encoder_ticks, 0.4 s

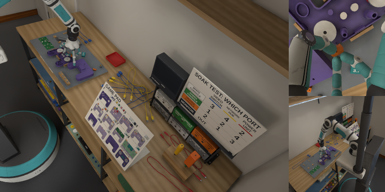R joints -1 58 93 7 36 -3, 580 23 864, -13 7 -99, 99 -3 -13, 13, tips 0 -15 132, 102 -33 138, 9 12 132, -9 12 132, -102 -33 138. Torso joints 829. Base. Camera 40 -1109 1983, 51 37 -78, 73 -66 17
2041,2710,3105,2125,2460,2010,13,0,-15,132,102,-33,138,9,12,132,-9,12,132,-102,-33,138,829,0,0,2048

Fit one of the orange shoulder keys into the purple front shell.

2047,2733,3094,2133,2446,1997,11,0,-13,131,102,-33,137,9,10,131,-9,11,132,-101,-33,138,829,0,0,2048
